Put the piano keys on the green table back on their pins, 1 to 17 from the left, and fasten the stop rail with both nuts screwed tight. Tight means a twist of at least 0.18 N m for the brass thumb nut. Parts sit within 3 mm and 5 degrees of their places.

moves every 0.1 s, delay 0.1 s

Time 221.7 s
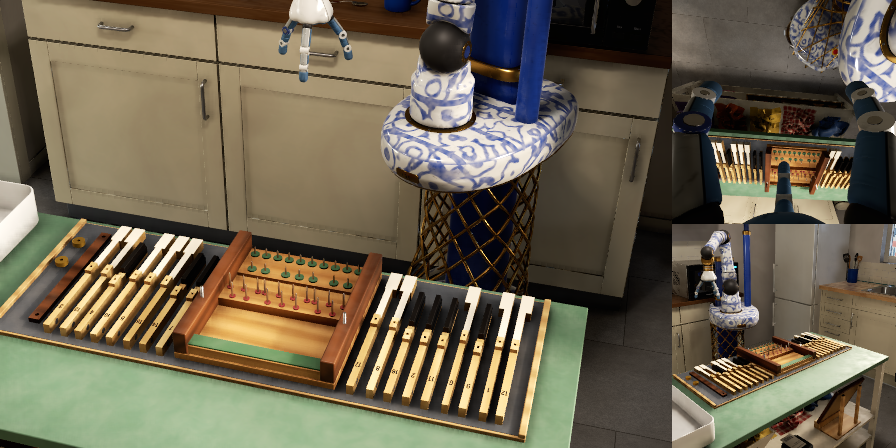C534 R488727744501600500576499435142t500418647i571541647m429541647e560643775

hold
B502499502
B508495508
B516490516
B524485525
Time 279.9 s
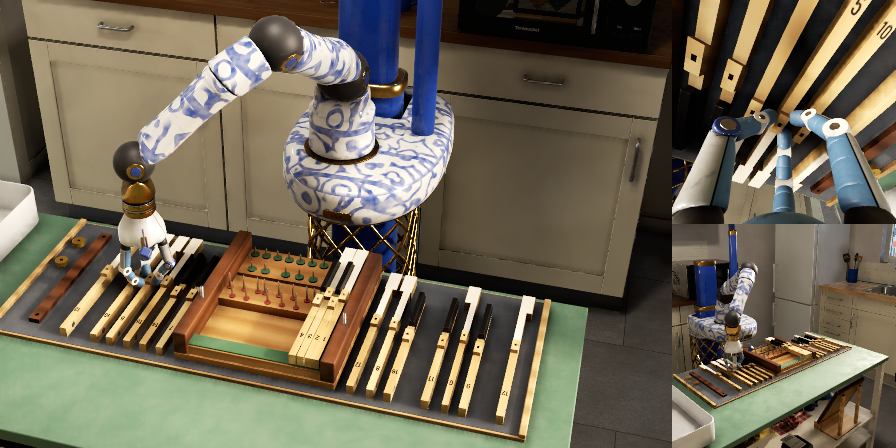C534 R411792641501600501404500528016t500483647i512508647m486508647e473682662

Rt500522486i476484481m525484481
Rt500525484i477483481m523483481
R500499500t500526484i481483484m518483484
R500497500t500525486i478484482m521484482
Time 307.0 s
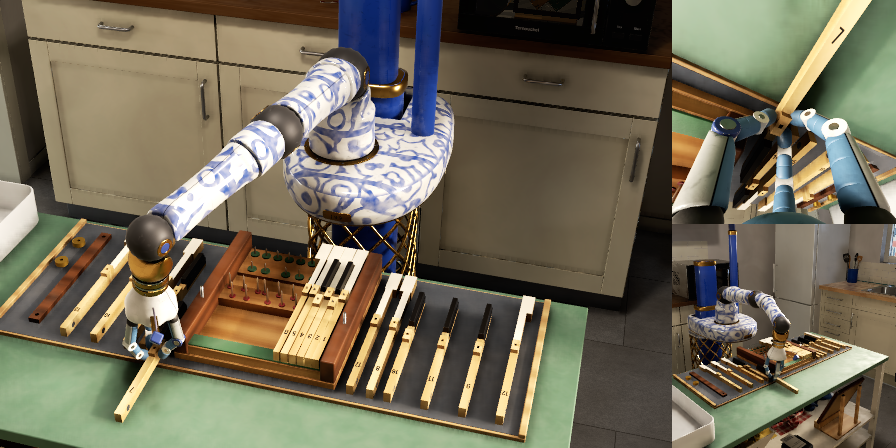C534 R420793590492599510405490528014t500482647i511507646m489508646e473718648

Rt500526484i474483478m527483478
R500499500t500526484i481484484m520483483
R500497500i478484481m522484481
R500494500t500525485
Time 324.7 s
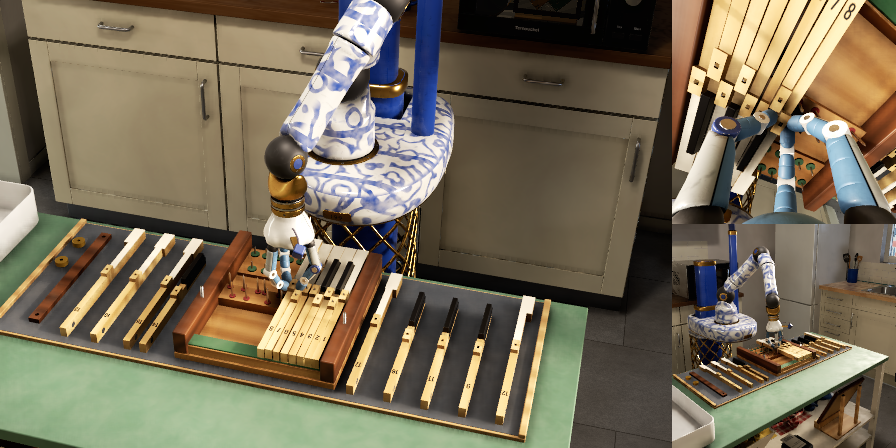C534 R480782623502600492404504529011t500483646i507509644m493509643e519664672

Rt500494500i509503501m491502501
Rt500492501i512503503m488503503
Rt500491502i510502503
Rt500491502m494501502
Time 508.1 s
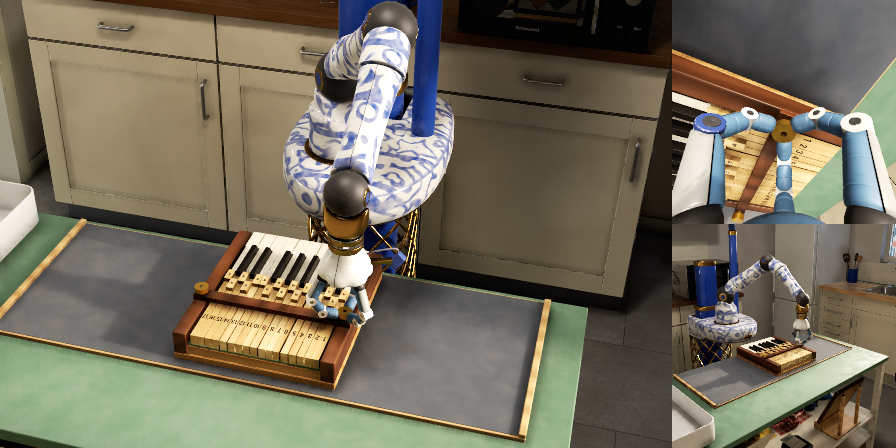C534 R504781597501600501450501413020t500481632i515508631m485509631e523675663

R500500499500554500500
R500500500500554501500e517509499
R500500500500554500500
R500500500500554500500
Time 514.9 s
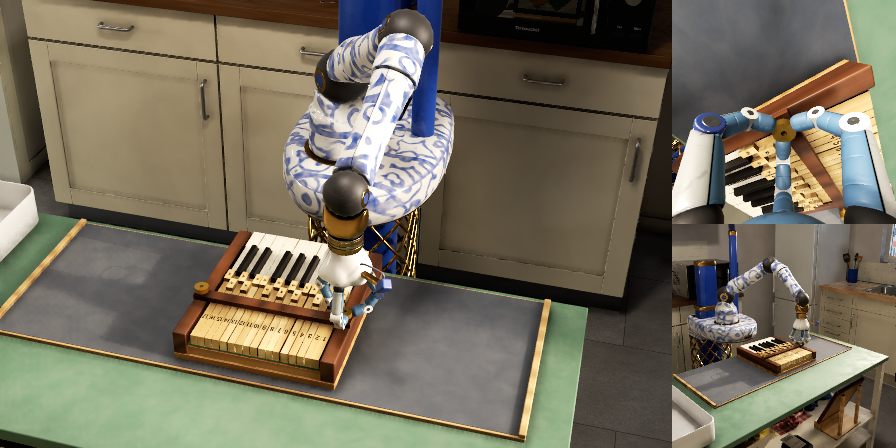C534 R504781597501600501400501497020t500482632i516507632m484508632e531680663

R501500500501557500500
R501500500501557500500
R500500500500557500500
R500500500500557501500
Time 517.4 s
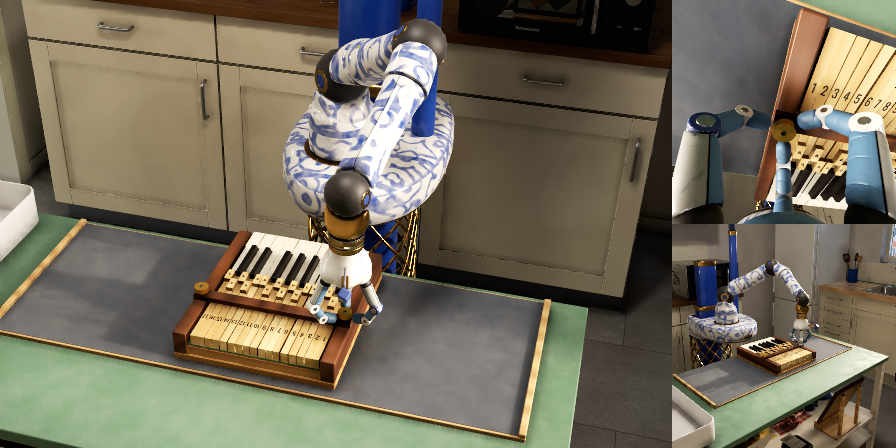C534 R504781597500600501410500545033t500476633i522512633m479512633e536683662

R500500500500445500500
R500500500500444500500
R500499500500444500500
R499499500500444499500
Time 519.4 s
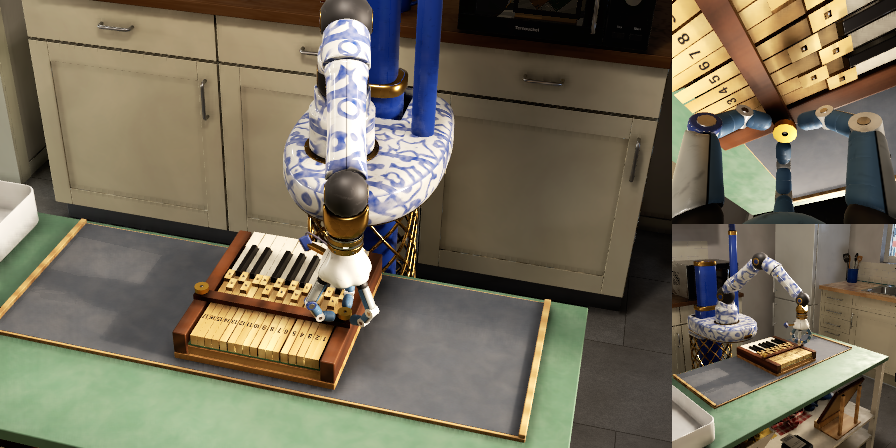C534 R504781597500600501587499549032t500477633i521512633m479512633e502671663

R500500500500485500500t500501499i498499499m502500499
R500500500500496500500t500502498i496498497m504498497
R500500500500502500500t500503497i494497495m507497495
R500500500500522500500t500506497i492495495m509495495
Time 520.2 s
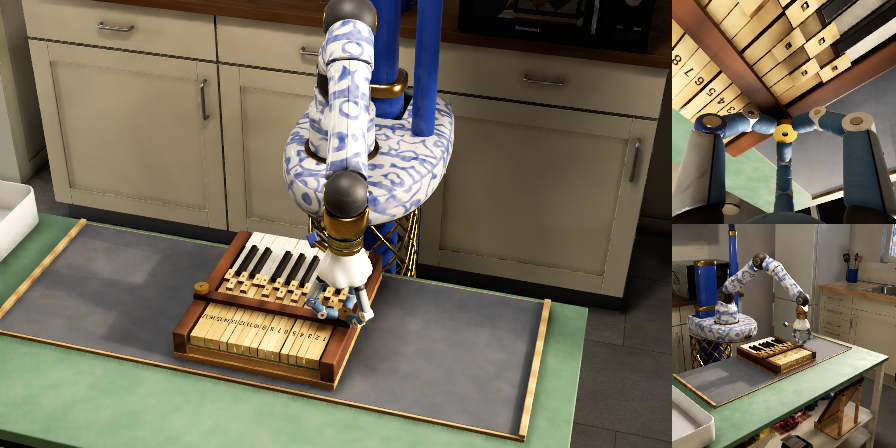C534 R504781597501600501600500493020t500482631i517508631m484510631e507672663

R500499500500557500500
R500499500500557500500m506495496e519502500
R500499500500557500500t500504498i491498495
R500499500500557500500
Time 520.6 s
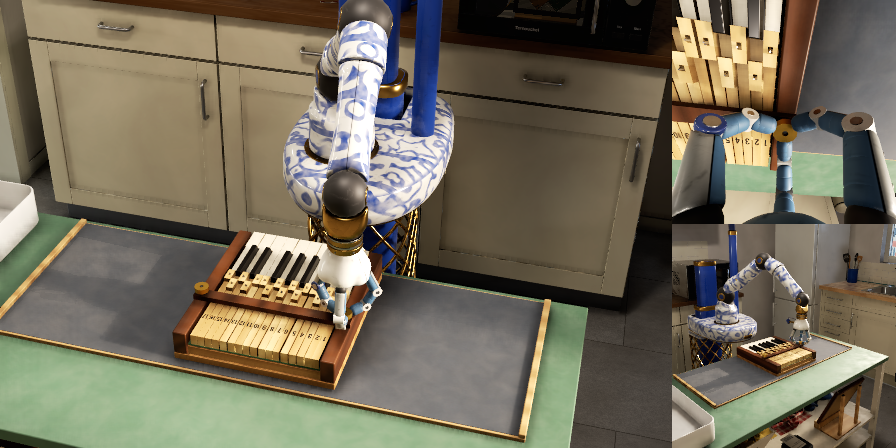C534 R504781597501600501563500422020t500482631i516508631m484509631e514673663

R499499500500557500500
R499499499500557501500i492498495
R500499499500557501500
R500499500500557500500e518507500
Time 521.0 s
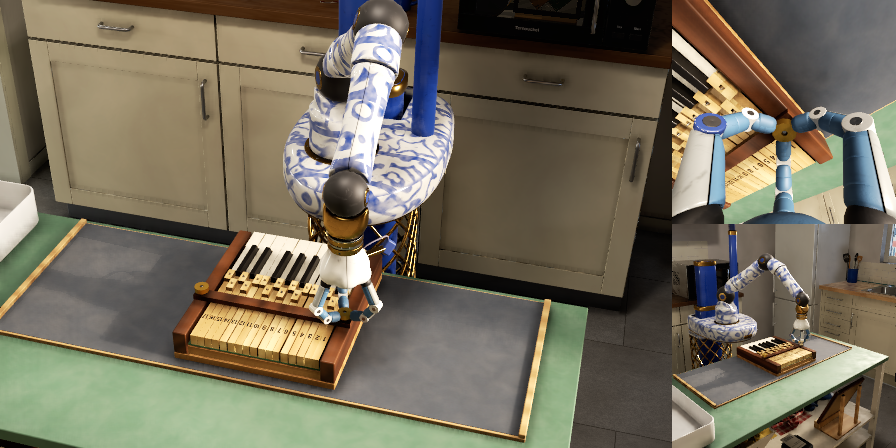C534 R504781597500600501486501401020t500482631i516508631m484508631e520674663

R499499500500557500500
R499499500500557500500
R499499500500557500500
R500499500500557500500
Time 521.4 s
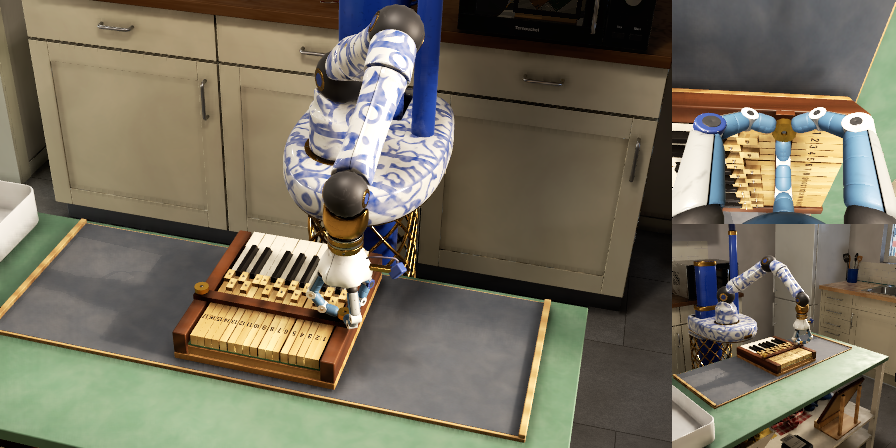C534 R504781597501600501424501435020t500482631i516508631m484508631e526677663

R500499500500557501500e518510499
R499500500500557501500
R499499500500557500500
R499499500500557500500
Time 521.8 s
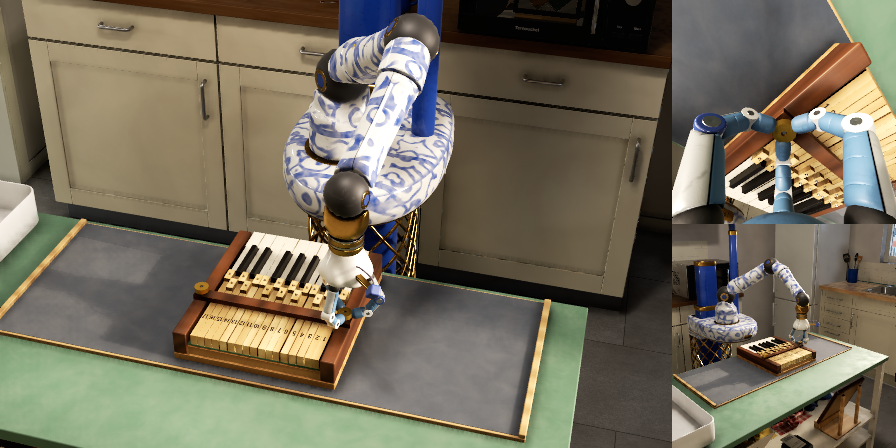C534 R504781597501600501402501522020t500482631i516509631m484508631e533681662

R500499500500557500500e516513499
R500499500500557501500
R500500501500557501500
R500500501500557500500
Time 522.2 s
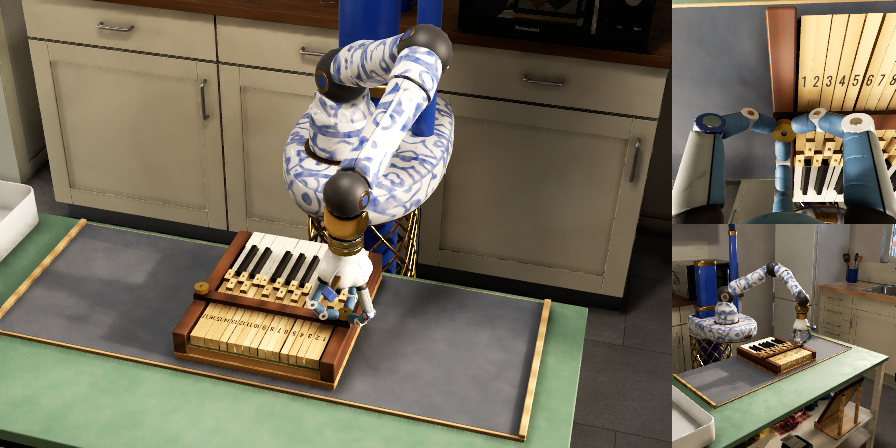C534 R504781597500600501449500586020t500482631i515509631m484508632e540686662

R500499501500557500500
R500499501501557500500t500504497i494497496m507497495e512514499
R500500501501553500500
R500500501500534500500
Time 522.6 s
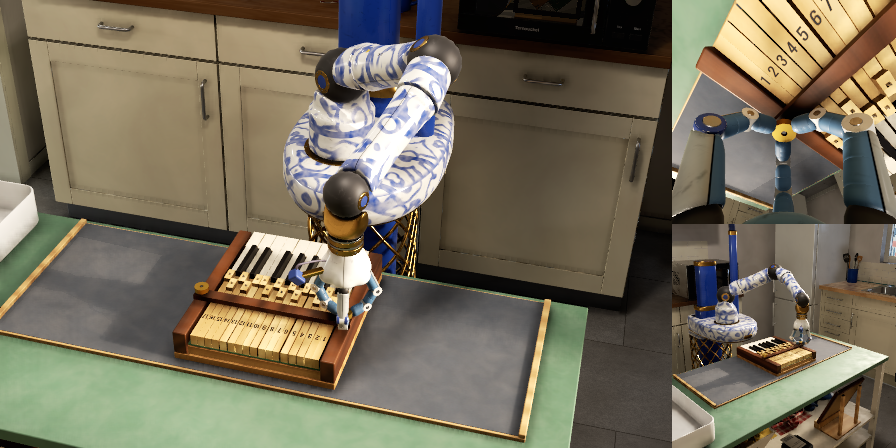C534 R504781597501600501519499598020t500482631i516508631m484508631e543690662

R500499501
R500499500500502500500
hold
hold
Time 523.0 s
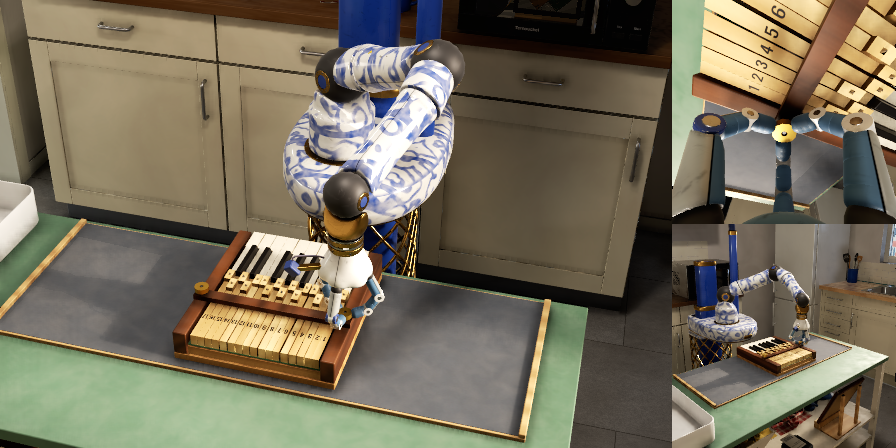C534 R504781597501600501538499592020t500482630i516508631m484508631e544692661

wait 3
R500498501
hold
hold
Rt500504498i495498498m505498497
R500498500500499500500t500501499i498499499m502499499
R500498500500498500500t500499500i501500500m499500500
R500499501500494500500t500499500i501501500m499501500
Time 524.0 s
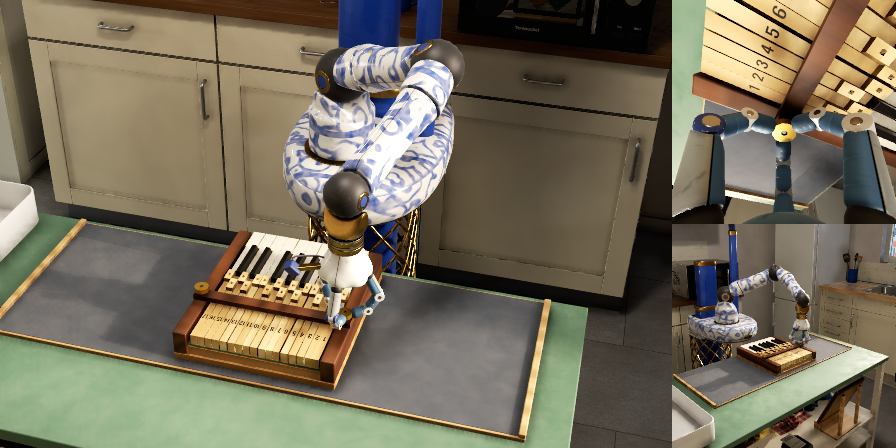C534 R504781597501600501537499593022t500481631i517509631m483509632e544692661

R500499501500476500500t500498500i501501500m499501500
R500499500500456500500t500498499i502501499m498501499
R500499500500446500500t500497499i502501499m498501499e491489501
R499499500499444500500t500498500
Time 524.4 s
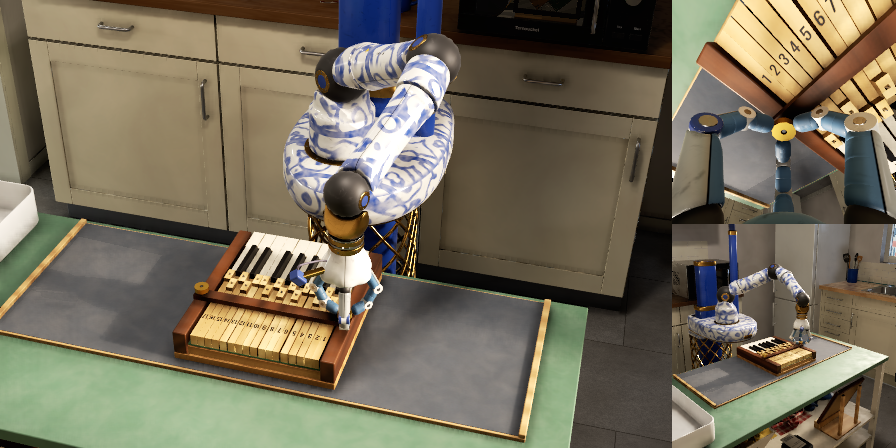C534 R504781597501600501485499599027t500478630i519510631m481510631e541688662

R499499500500444500500m499501501
R500499500500444500500t500499501i501501501m499502501e489489501
R500499500500444500500t500499502i501502502
R500500500500444499500m499501501
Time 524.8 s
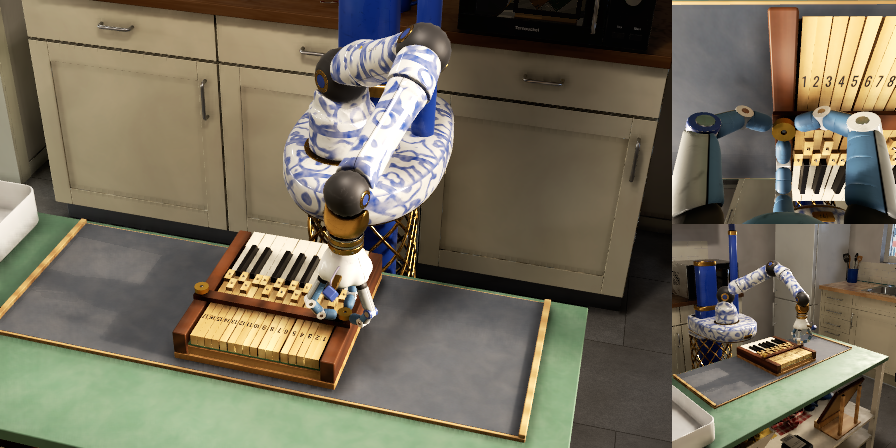C534 R504781597500600501418500557030t500477632i520511631m480511632e537684662

R499499500500444499500i501501501m499501501
R499499500500444500500e487491501
R500500501500443500500
R500500500500443500500
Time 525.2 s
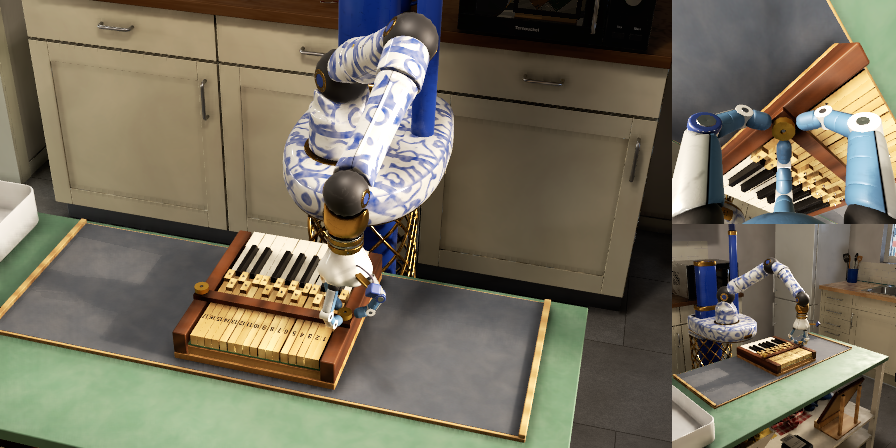C534 R504781597500600501402500480032t500476633i521512632m479512632e531679663

R499500500500444499500
R499499500500445499500e486493500
R500499500500444500500
R500500500500444500500
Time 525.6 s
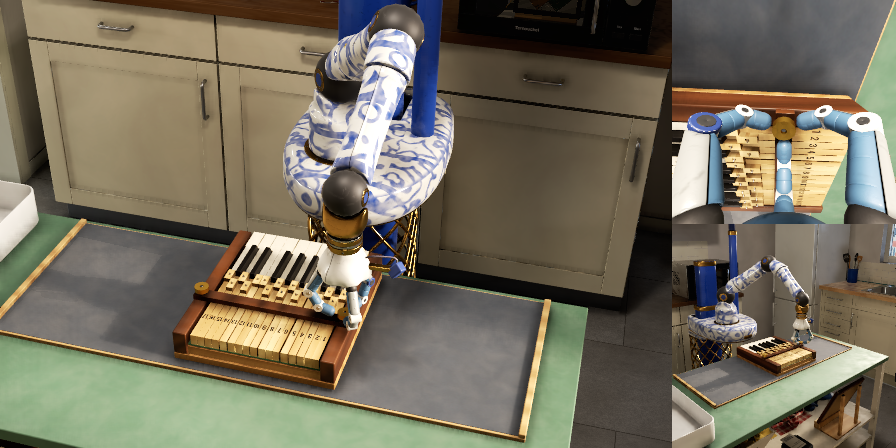C534 R504781597501600501439501421032t500476633i521512632m479512632e526677663

R500500500500444500500
R500499500500444500500
R500499500500444500500
R500500500500444500500
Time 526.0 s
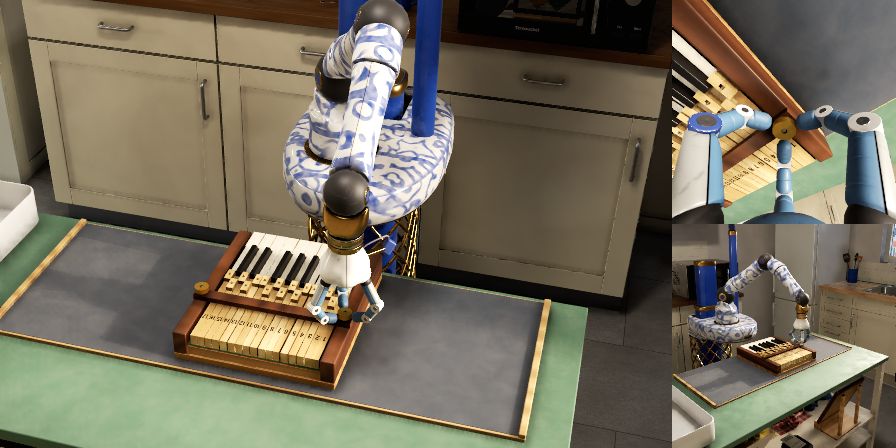C534 R504781597500600501525501403032t500476633i521512632m479512632e517673663

R499500500500444500500e486497499
R500500500501444500500
R500500500501444500500
R499500500500444500500
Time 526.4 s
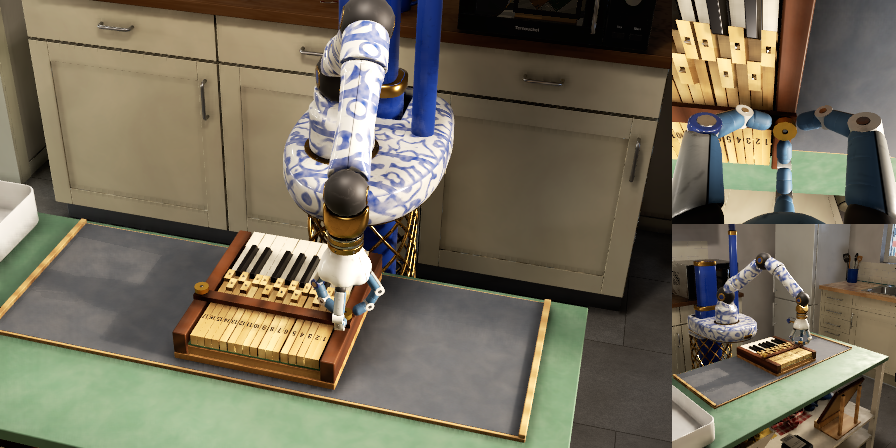C534 R504781597500600501588500452032t500476633i521512632m479512632e511672663

R499499500500444499500
R500499500500444499500
R500500500500444500500e487499500
R500500500500448500500t500503500i498499500m502498500
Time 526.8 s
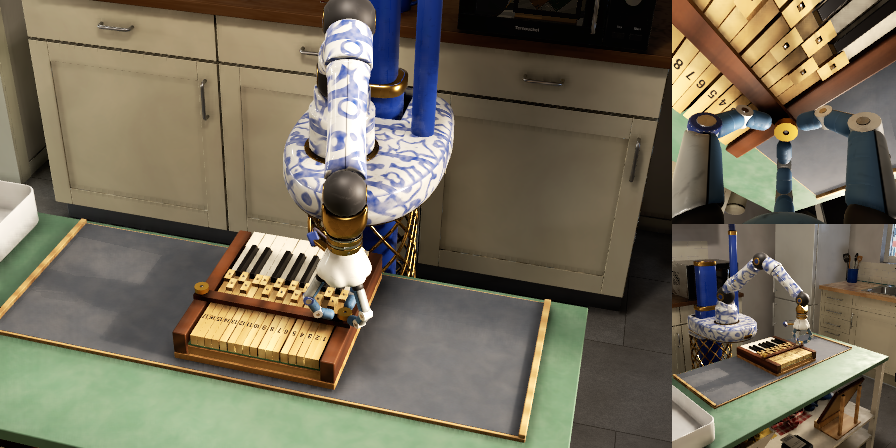C534 R504781597501600501595499530032t500476633i521512632m479512632e504671663

R500500500500466500500t500505500i493496500m507496500
R500500500500485500500t500505500i496498500m504497500
R500500501500496500500t500504500i496498500m501500500
R500500501500502500500t500503500i501500500m499501500
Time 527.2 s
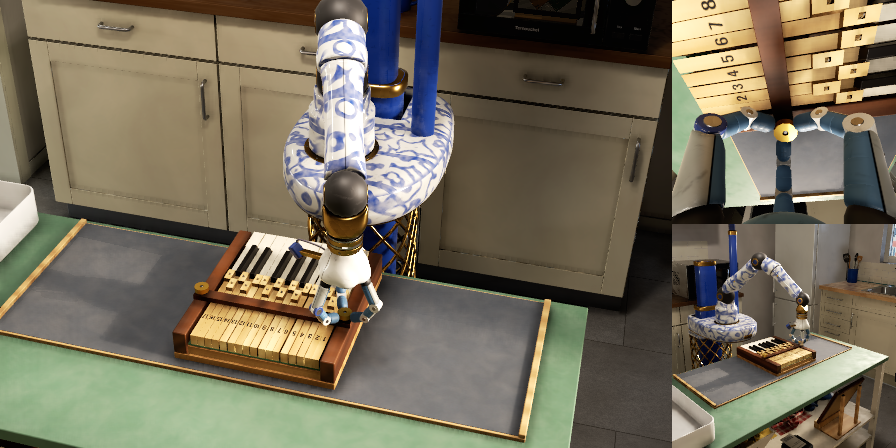C534 R504781597500600501581499559024t500481633i517510633m482510633e502671663

R499500500500522500500t500503500
R500500500500543500500t500499500i499499499m502500499
R501500500500555500500t500501498i494497497m506497497
R501500500500557500500t500504496i490495494m509495494
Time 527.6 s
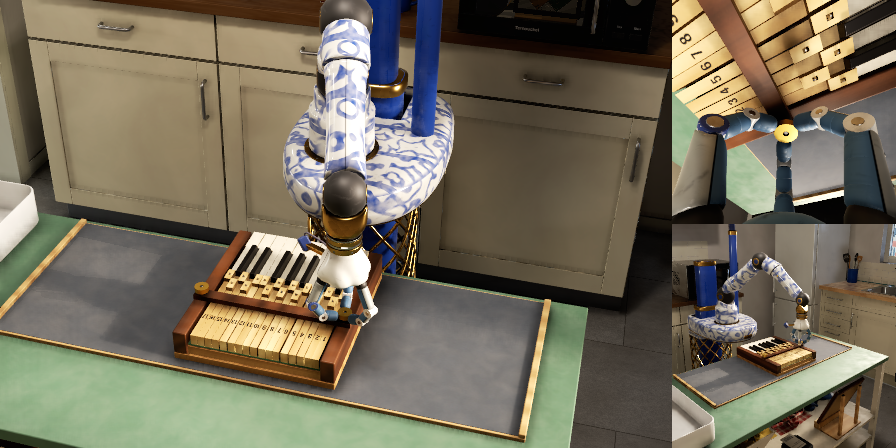C534 R504781597501600501599499512022t500482633i517509633m483510633e505671663

R500499500500557500500t500507495i489494493m510494493e519502500
R500499500500557500500t500506497i489496494
R500499499500557501500m508494495
R500499499500557500500
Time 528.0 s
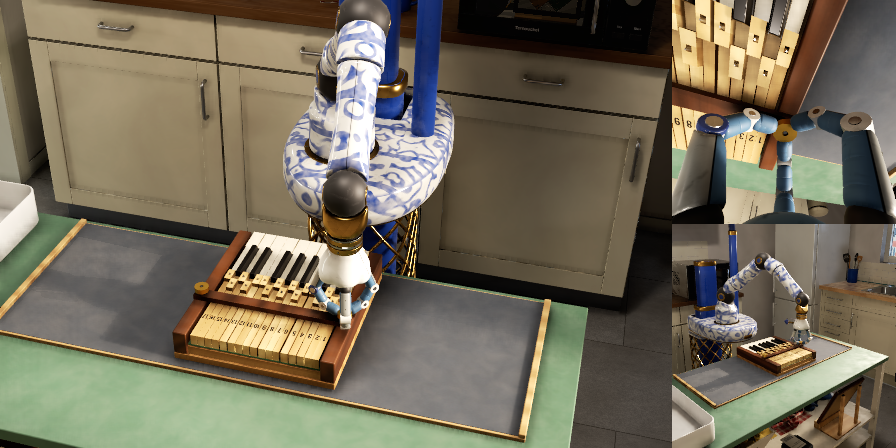C534 R504781597501600501583500444020t500483632i517507632m484510631e511672663

R500499499500557500500
R499499499500557500500m508495495
R499499499500557501500e519506500
R499499499500557501500
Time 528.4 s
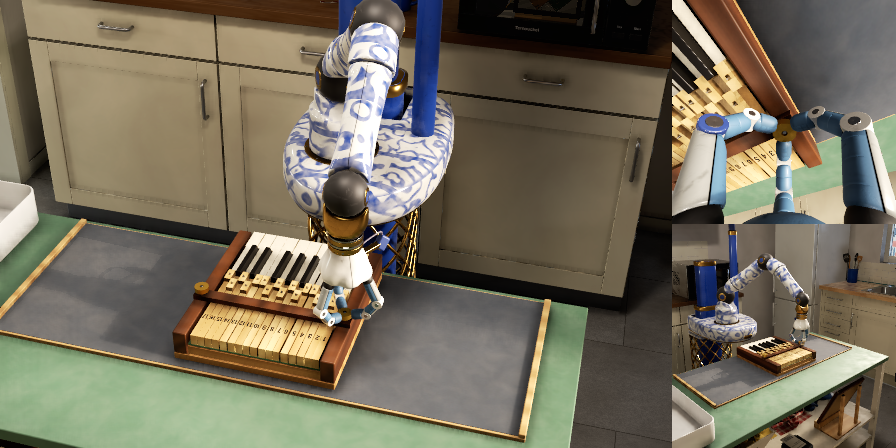C534 R504781597501600501515501401019t500483632i516507632m484509632e517673663

R499499499500557500500
R499499499500557500500
R499499500500557500500
R499499500500557501500e518508499
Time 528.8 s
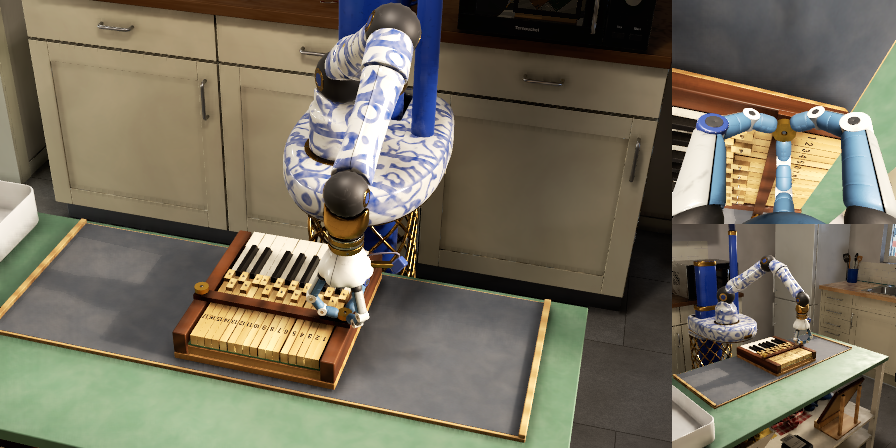C534 R504781597501600501430502429019t500483632i516507632m484509632e526677663

R499499500500557501500
R499499500500557500500
R499499500500557500500e515510500
R499499501500557500500
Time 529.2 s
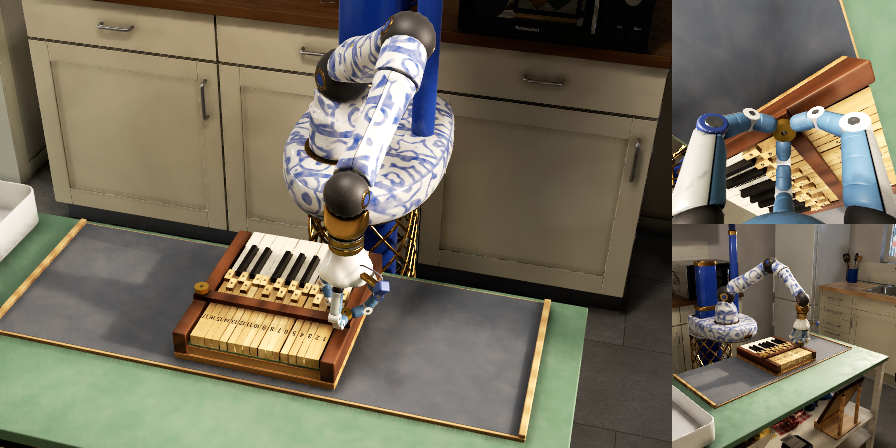C534 R504781597501600501400501503019t500483632i516507632m484509632e532681662

R499499501500557501500
R499499501500556501500
R500499501500556501500e515513499
R500499501500557500500t500506496i490498494
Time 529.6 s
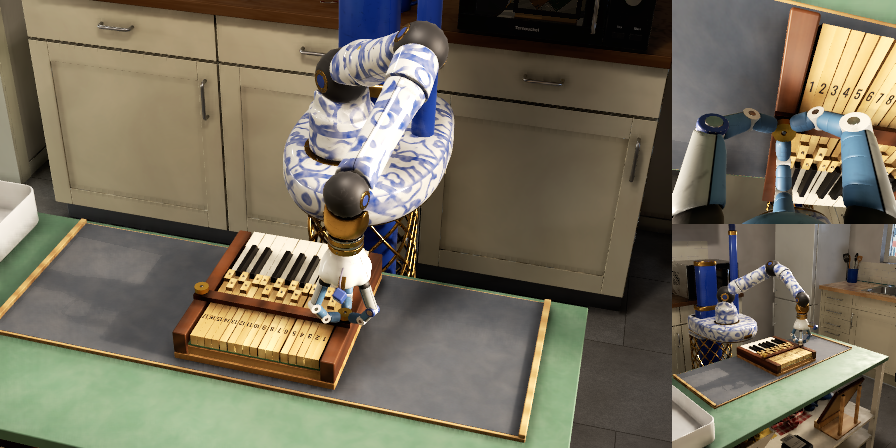C534 R504781596501600501426500568019t500483632i516507632m484509632e537684662

R500499501500557500500
R500499501500557500500
R500499501500557500500e513514499
R501499501500553500500
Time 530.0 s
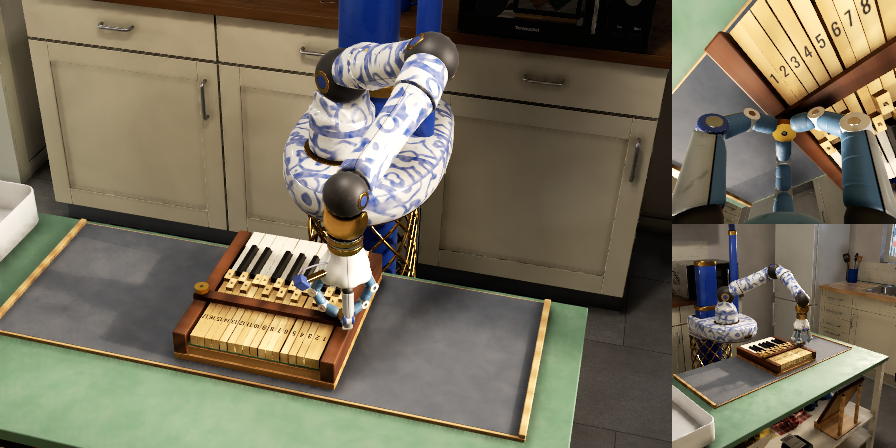C534 R503781596501600501510499599019t500483632i516507632m484509632e543690662

R501499501501534500500
R501499501501514500500
hold
hold
